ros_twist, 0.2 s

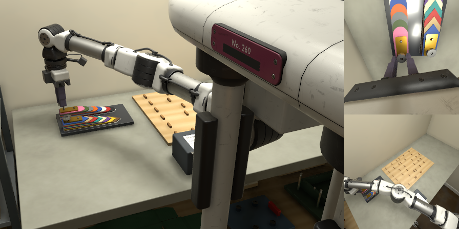R 872 319 74, 0 -1 -100, -99 -13 0, 24. Base. Camera -343 438 620, 82 -35 -45, -39 -92 1

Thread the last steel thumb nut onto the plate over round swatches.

twist: {linear: {x: 0.001, y: -0.001, z: 0.002}, angular: {x: -0.01, y: -0.01, z: -1.52}}
gripper: {position: 0.016}
cmd_vel: {linear: {x: 0.000, y: 0.000}, angular: {z: 0.00}}
